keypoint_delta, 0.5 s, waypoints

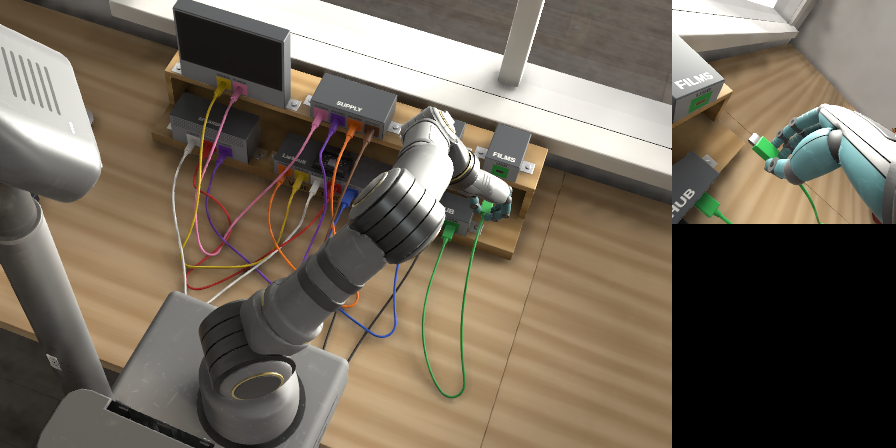R 286 1224 856, 5 99 10, 95 -2 -31, 9, tips 14 27 104, 20 51 105, 5 45 105. Base. Camera 2160, 3 83 56, 100 -4 0

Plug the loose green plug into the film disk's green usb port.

R518517550511500497495500502t502521492i498491496m499490495
